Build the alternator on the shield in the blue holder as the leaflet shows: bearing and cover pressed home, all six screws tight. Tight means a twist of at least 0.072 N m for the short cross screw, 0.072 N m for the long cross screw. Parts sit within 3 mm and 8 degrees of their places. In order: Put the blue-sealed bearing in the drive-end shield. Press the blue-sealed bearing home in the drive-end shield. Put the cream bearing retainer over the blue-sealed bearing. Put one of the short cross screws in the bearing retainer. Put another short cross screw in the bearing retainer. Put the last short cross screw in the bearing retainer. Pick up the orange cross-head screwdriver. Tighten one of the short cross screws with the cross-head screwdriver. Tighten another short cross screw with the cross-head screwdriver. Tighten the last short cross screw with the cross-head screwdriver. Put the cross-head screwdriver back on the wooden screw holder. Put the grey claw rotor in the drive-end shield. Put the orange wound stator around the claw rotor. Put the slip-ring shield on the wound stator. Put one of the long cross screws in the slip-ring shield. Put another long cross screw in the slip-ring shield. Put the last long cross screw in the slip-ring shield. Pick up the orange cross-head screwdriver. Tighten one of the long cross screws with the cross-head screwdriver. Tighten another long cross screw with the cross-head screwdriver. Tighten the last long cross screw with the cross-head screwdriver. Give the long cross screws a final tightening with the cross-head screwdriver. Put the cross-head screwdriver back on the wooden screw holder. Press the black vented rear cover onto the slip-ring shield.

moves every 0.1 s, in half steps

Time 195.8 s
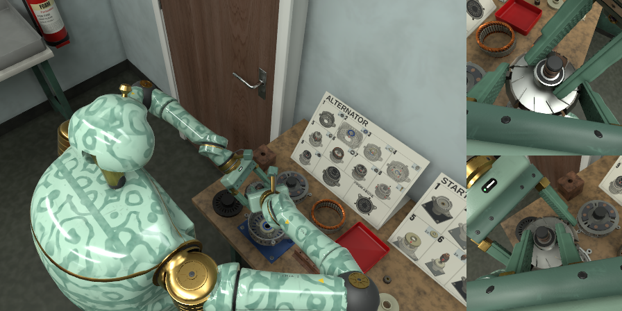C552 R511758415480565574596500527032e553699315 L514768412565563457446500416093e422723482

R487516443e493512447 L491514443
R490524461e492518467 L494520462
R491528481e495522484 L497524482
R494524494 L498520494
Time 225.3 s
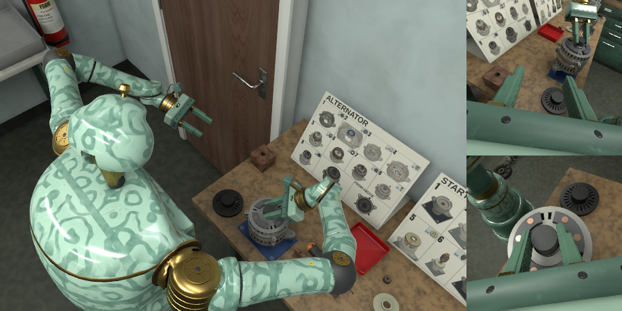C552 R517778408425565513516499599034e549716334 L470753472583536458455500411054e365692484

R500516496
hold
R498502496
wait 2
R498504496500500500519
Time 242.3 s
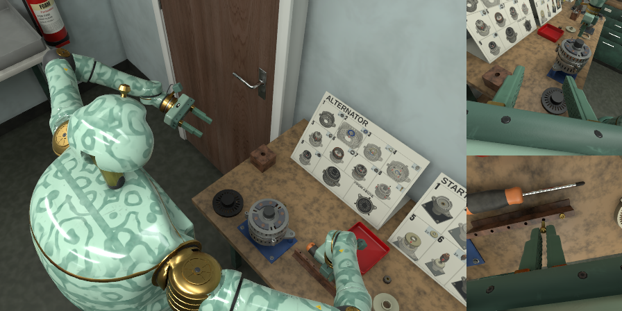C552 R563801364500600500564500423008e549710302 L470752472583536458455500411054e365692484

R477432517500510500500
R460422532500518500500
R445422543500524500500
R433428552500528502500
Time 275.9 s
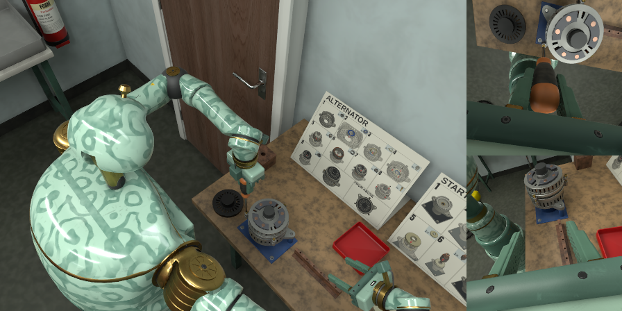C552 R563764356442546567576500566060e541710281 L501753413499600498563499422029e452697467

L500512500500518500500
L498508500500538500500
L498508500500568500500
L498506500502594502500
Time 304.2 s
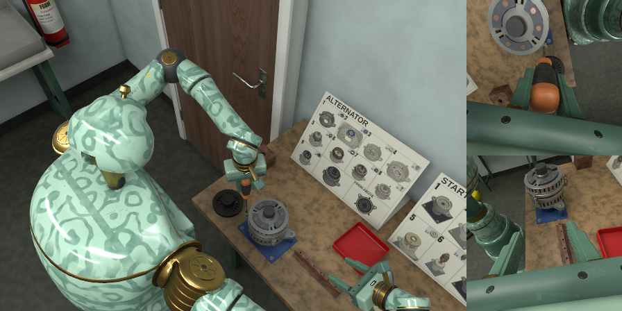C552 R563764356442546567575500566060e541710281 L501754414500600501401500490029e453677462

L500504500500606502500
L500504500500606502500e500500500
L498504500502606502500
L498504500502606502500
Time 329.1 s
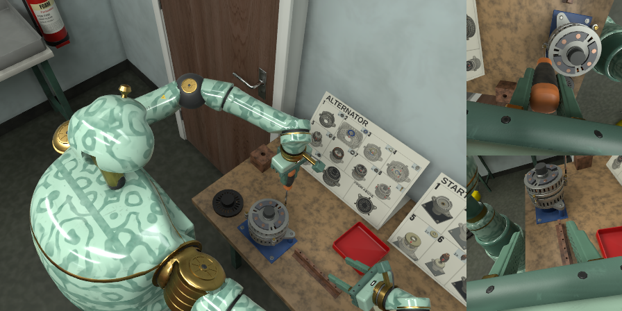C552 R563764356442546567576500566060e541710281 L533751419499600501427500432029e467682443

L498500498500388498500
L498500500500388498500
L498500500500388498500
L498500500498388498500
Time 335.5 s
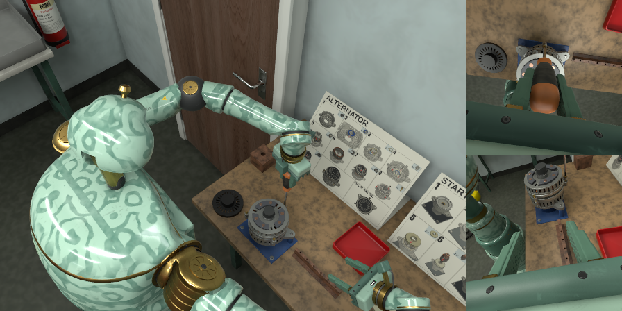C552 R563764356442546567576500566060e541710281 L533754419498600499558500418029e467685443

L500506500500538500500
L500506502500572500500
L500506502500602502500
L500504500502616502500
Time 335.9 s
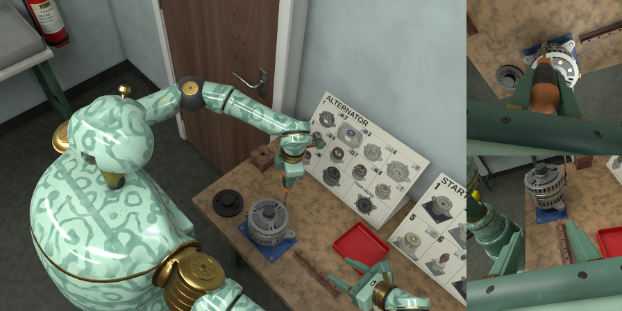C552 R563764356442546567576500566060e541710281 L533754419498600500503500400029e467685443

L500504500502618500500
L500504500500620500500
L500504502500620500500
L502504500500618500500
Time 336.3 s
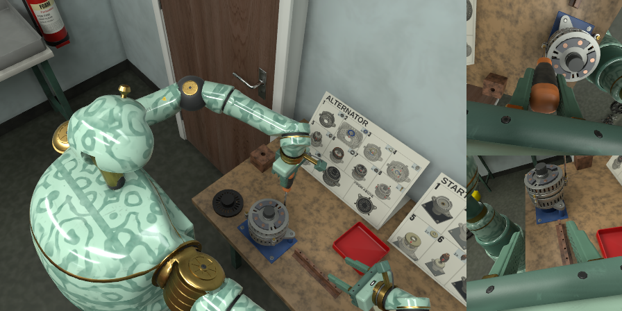C552 R563764356442546567575500566060e541711281 L533754419499600501425500434029e467684442

L502504500500618502500
L502504500500620502500
L500504500500620500500
L500504500500618500500
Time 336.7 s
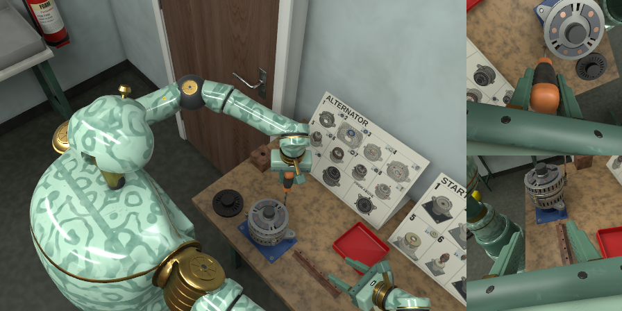C552 R563764356442546567575500566060e541710281 L533754419500600502400500505029e467683442

L500504500500618500500
L502504498500620502500
L502504498500612502500
L500504498500570500500
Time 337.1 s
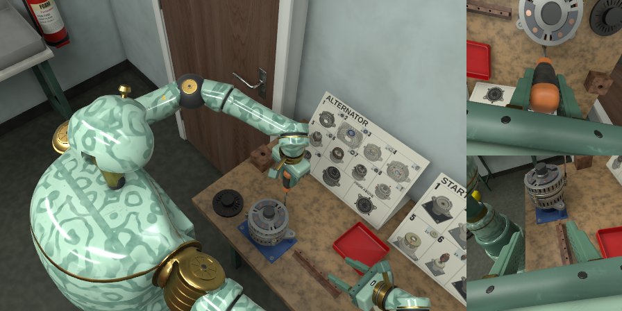C552 R563764356442546567575500566060e541710281 L533754419501600501443499582029e467682443

L498504498498526500500
L500504500498506500500
hold
hold
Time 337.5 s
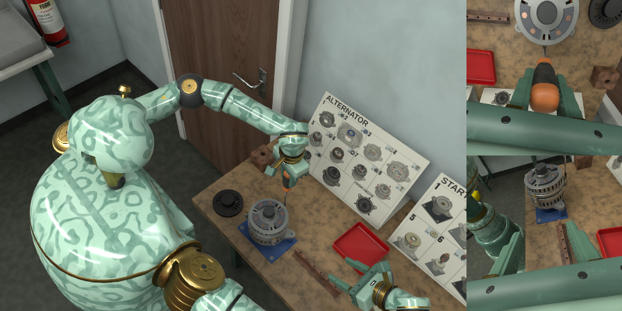C552 R563764356442546567576500566060e541710281 L533754419501600501447500585029e467682443

L498500498500492500500
L498496498500486500500
L500486498498488500500
L500474498498484500500
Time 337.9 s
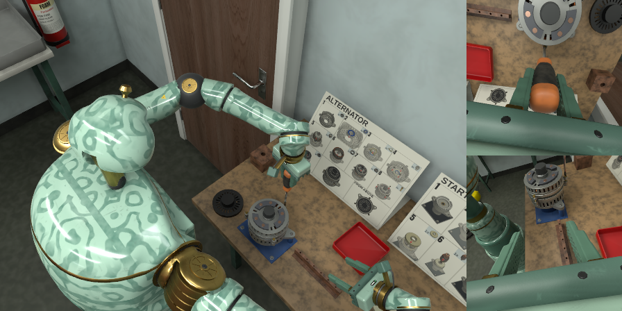C552 R563764356442546567576500566060e541711281 L533753419501600501441500581029e467682443

L500468494500450498500
L505470488500414498500
L509474479500398498500
L512480467500394498500
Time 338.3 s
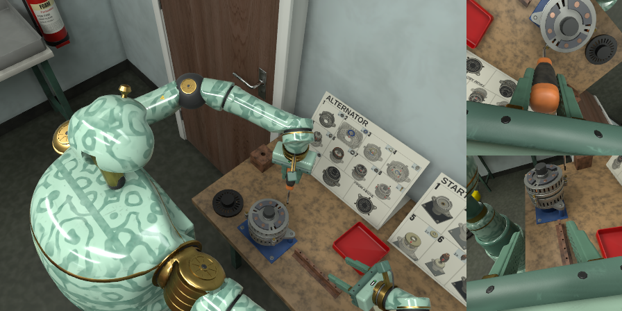C552 R563764356442546567576500566060e541710281 L535746416500600502404500529029e467679440

L511482457500394498500
L505484448498394498500
L497486444498394496500
L489490443500394498500
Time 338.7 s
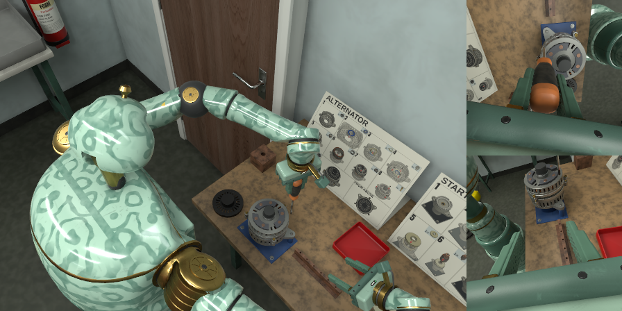C552 R563764356442546567575500566060e541710281 L536743404499600501412500452029e470678432

L479492443500394498500
L473496444498394498500
L465500450498394498500
L461502457498394498500
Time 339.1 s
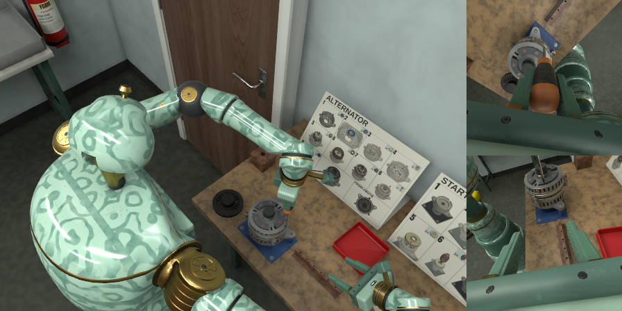C552 R563764356442546567575500566060e541710281 L531743394499600501463500407029e470676430

L460504467498394498500
L461510476498392500500
L469516484498392500500e497512522
L479522491498402500500e501520518
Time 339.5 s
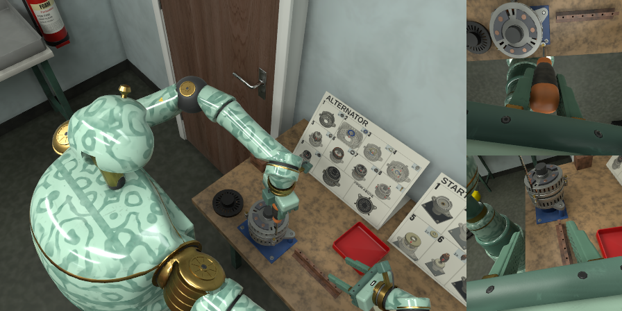C552 R563764356442546567575500566060e541710281 L522746388499600499549500413029e469676433

L490514497498438500500e502510508
L496504500
L498498500500496500500
hold
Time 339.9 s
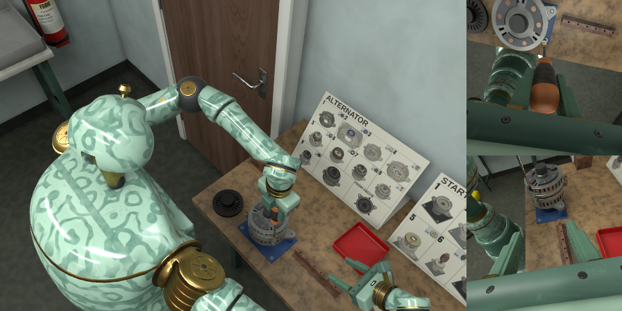C552 R563764356442546567575500566060e541710281 L522747388499600499565500424029e469677435

hold
L500506500500460500500
L500514502500422500500
L500516502498408500500
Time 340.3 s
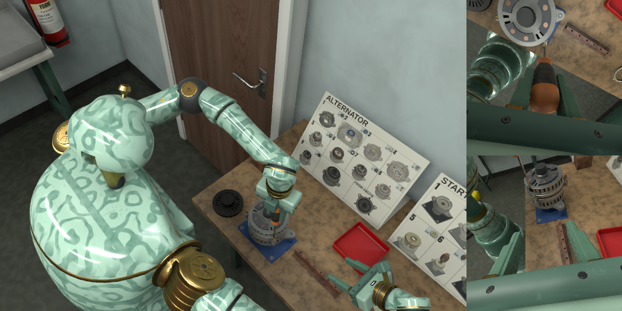C552 R563764356442546567575500566060e541710281 L522749388499600498588500452029e469678435

L500512502498406498500
L500508502500406498500
L500508502500412500500
L500512502500446500500
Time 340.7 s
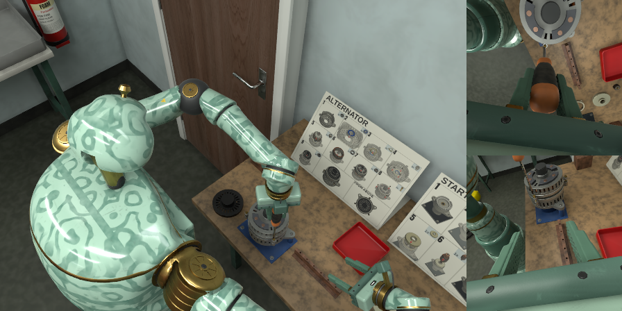C552 R563764356442546567576500566060e541710281 L522752389500600498599500516029e469681436

L500514500500484500500
L500510500500514500500
L498506500500538500500
L498506500500572500500
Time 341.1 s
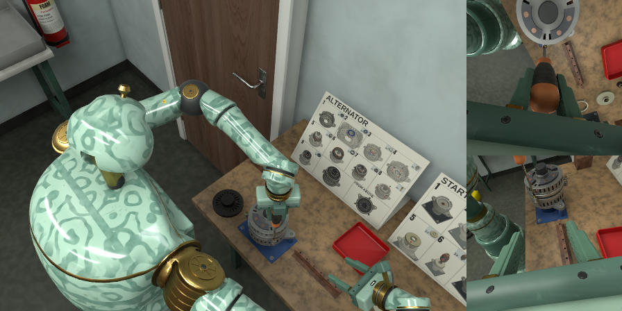C552 R563764356442546567576500566060e541710281 L522753389500600498600500499029e469681436

L498506500500600502500
L498506500502612502500
L498506500502616502500
L498506500502616502500
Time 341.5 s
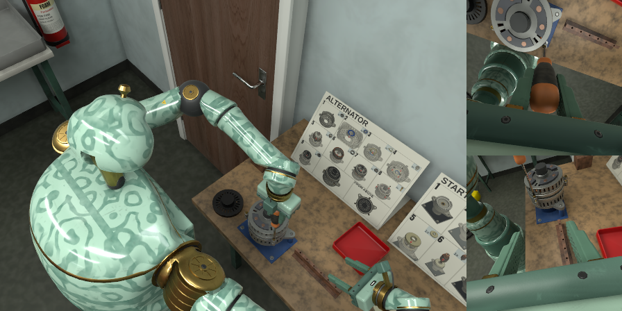C552 R563764356442546567576500566060e541710281 L522753389498600499567500426029e469680435

L498506500500616500500
L498506502500616500500
L500506502500616502500
L500506500502616502500
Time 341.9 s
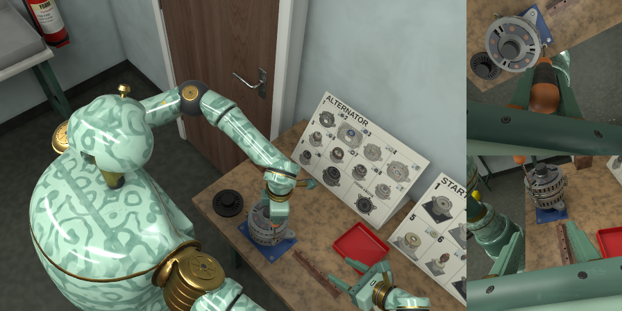C552 R563764356442546567575500566060e541710281 L522753389498600500488500401029e470679434

L500506500502616500500
L500506500500616500500
L500506500500616502500
L500506500500616502500
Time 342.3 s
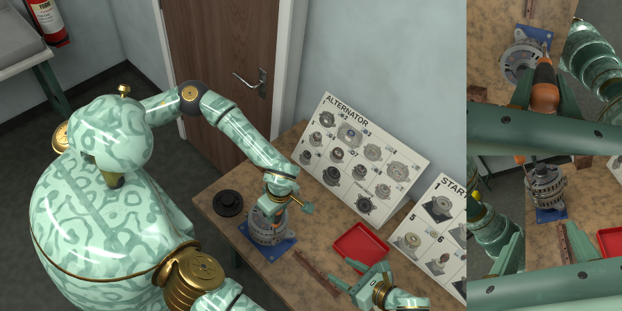C552 R563764356442546567575500566060e541710281 L522753389498600502424500435029e470678432

L500506500500616502500
L500506500500616500500
L500506498500616500500
L500506498500616502500
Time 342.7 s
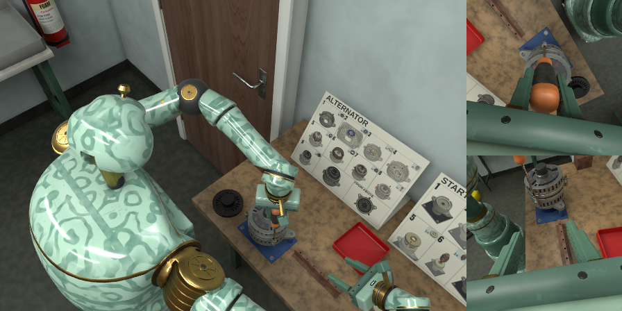C552 R563764356442546567575500566060e541710281 L522753389500600502403500525029e469677433

L500506498500616502500
L500506498500616502500
L498506498500616502500
L498506498500616502500
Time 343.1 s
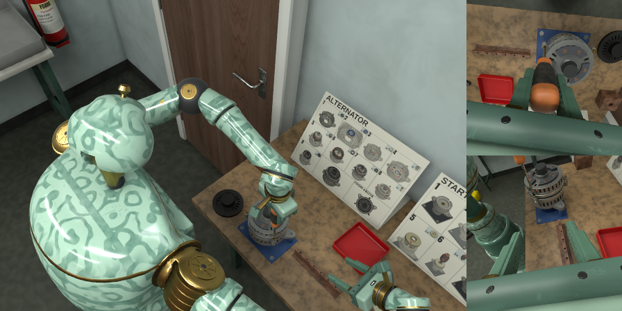C552 R563764356442546567576500566060e541710281 L522753389502600502455499589029e469677433

L498506500500608502500
L498506500498568502500
L498506500498526502500
L498506498
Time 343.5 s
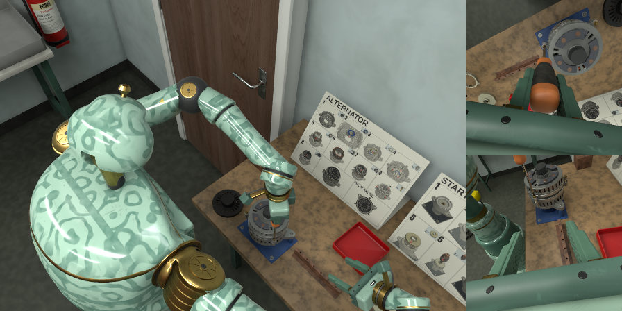C552 R563764356442546567576500566060e541710281 L522753389502600500494500600029e469677434

hold
L498504498
L498492498498498500500
L498480498498490500500
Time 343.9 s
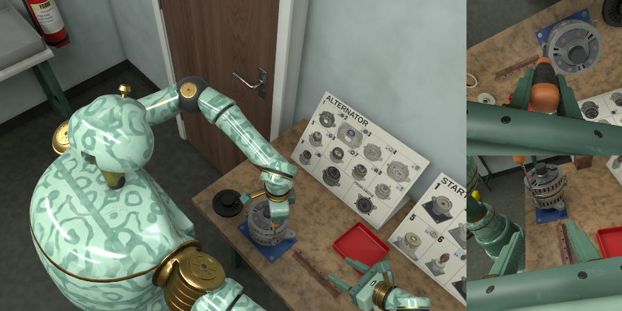C552 R563764356442546567576500566060e541710281 L522753389502600501493500600029e469676434

L498482500498468500500
L498492502500444500500
L498498500500418500500
L500500500498398500500
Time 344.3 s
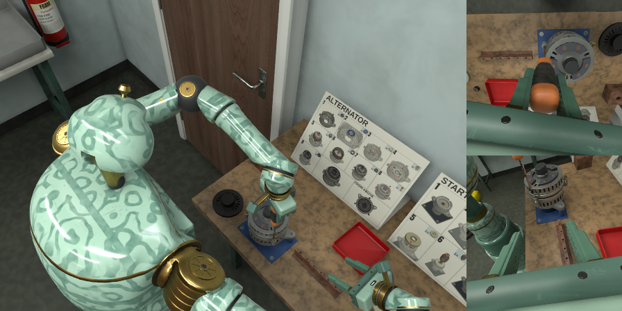C552 R563764356442546567576500566060e541710281 L522751389502600501455500589029e469675433

L500500500498388498500e500508504
L498500500500388498500
L498498500500388498500
L498498500498388498500
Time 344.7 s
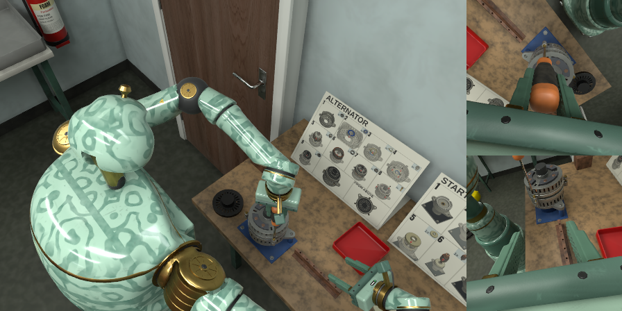C552 R563764356442546567576500566060e541710281 L522751389500600502401500516029e469676433

L498500500498388498500
L498502500498388498500
L498500500498388500500
L498500500498388500500
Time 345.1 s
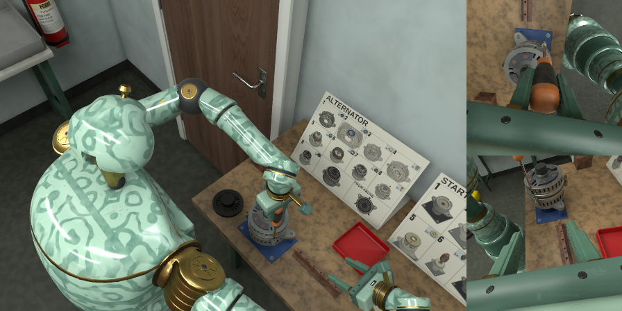C552 R563764356442546567576500566060e541710281 L522751389499600501422499437029e469677433

L498500500500388498500
L500500500500388498500
L500498500500388498500
L498500500500388500500
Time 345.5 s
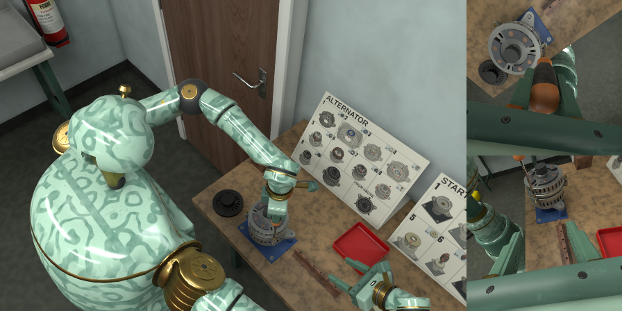C552 R563764356442546567576500566060e541710281 L522751389498600500495500400029e469678433

L498500500498388500500
L498500500498388498500
L498498500500388498500
L500498498500388500500
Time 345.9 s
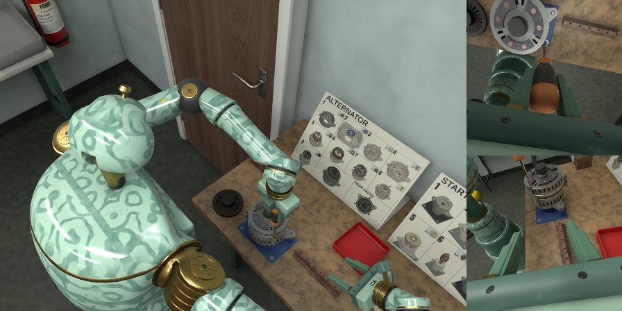C552 R563764356442546567575500566060e541710281 L522751389499600499571500430029e469679434

L500500498498388500500
L500500498498388498500
L498500500500388498500
L498502500500394500500
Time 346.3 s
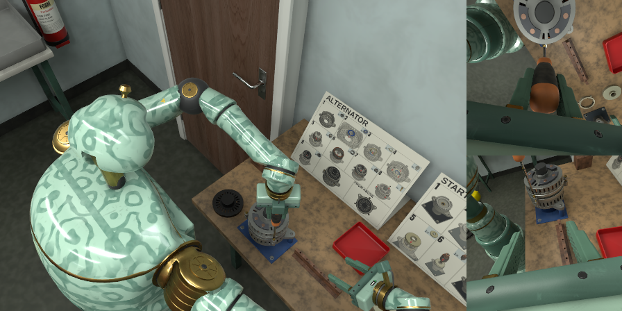C552 R563764356442546567575500566060e541710281 L522751389500600498600500496029e469679435

L498508500498434500500
L500512500
L500510502500514500500
L500510500502540500500
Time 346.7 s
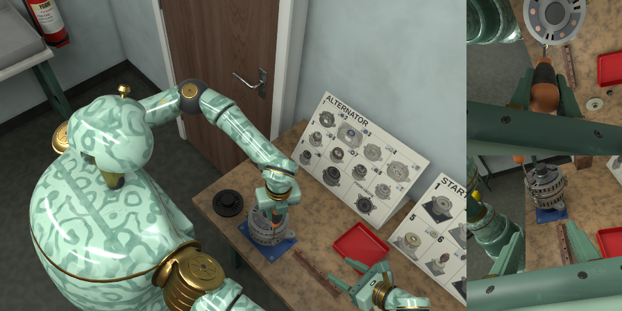C552 R563764356442546567576500566060e541710281 L522752389500600498599500517029e469680436

L500512500502574500500
L500512502502602500500
L500512502500614500500
L500512500500618500500
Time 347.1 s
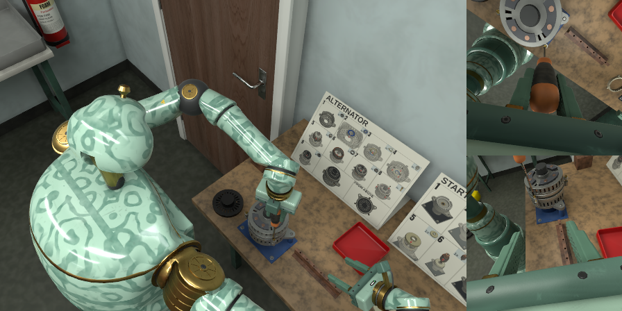C552 R563764356442547567575500566060e541710281 L522752389498600498585500447029e469680435

L500512500502618500500
L500512500500618500500
L500512500500618500500
L500512500500618500500
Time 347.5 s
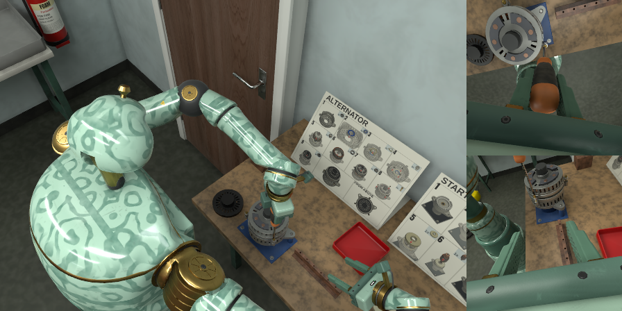C552 R563764356442546567575500566060e541710281 L522752389498600500525501403029e470679433

L500512500498618500500
L502512500498618502500
L502512498498618502500
L500512498498618502500
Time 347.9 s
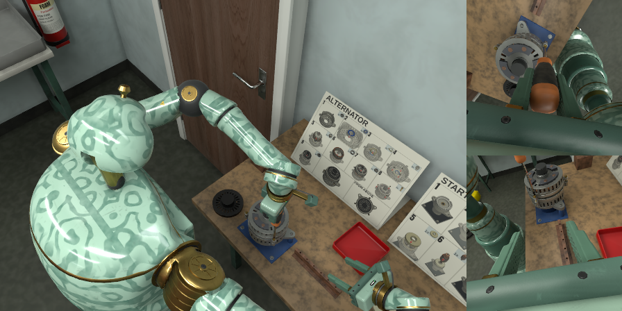C552 R563764356442546567575500566060e541710281 L522752389498600502434500425029e470678432

L498512498498618500500
L498512498498618502500
L500512498498618504500
L500512498500620504500
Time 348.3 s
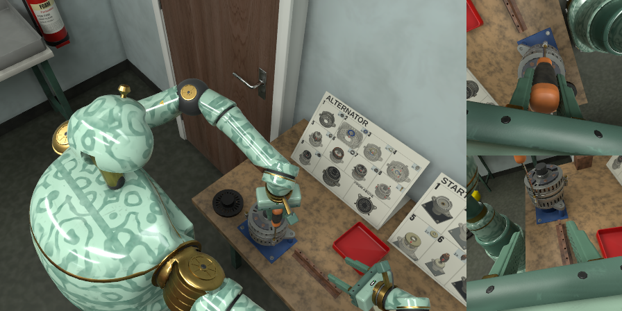C552 R563764356442546567576500566060e541710281 L522752389500600503400500501029e469677432

L498512498500618502500
L498512498500618502500
L498512498500618504500
L498512500500618504500
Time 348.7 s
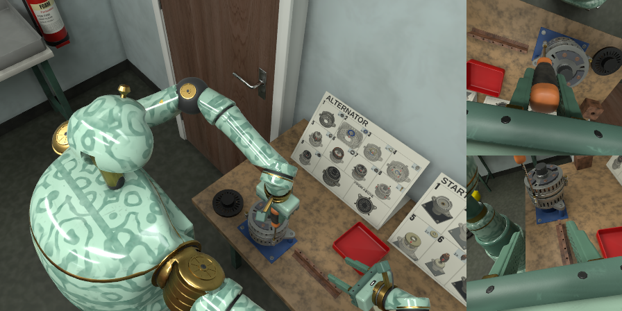C552 R563764356442546567576500566060e541710281 L522752389502600502436500577029e469676433

L498512500500618504500
L498512500500610504500
L498512500500570502500
L498512500500528502500
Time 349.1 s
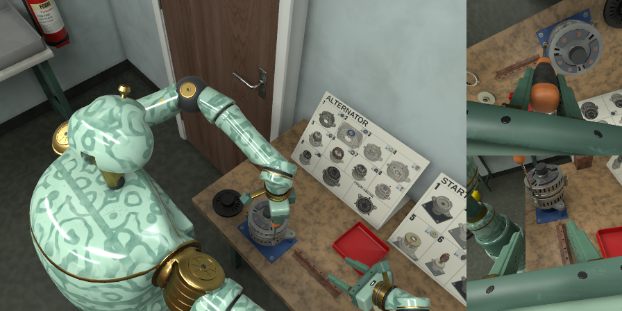C552 R563764356442546567576500566060e541710281 L522753389503600500493501600029e469677434

hold
hold
L498498500500498502500
L498486500500490502500
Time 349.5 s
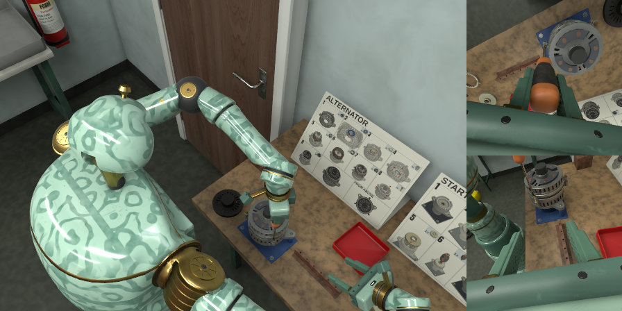C552 R563764356442546567576500566060e541711281 L522752389502600500493500600029e469676434

L498484500500468500500
L498492500500444498500
L498498500500418498500
L500498502500398500500
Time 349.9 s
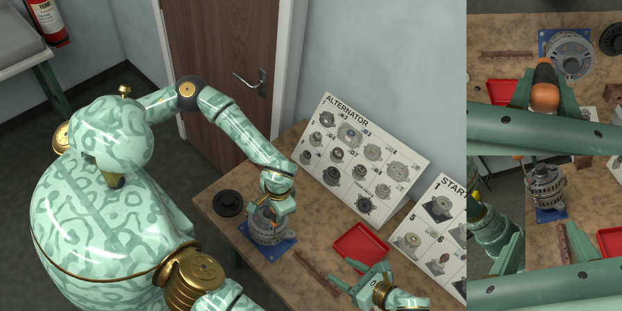C552 R563764356442546567576500566060e541710281 L522751389502600501455500589029e469675433

L500498502498388500500
L498500500498388498500
L496500500498388498500
L498498500500388498500
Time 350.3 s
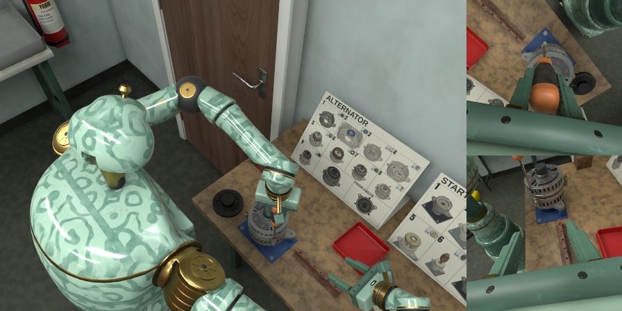C552 R563764356442546567576500566060e541710281 L522751389500600501404500526029e469675433

L500498500500388498500e502508500
L498500500498388498500
L498500500498388498500
L498498500498388500500
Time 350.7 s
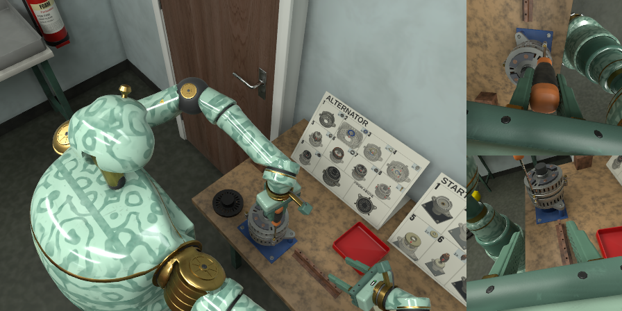C552 R563764356442546567575500566060e541710281 L522751389499600501422500437029e469677433

L498498498498388500500
L498498500500388498500
L498500500500388498500
L500500500500388498500
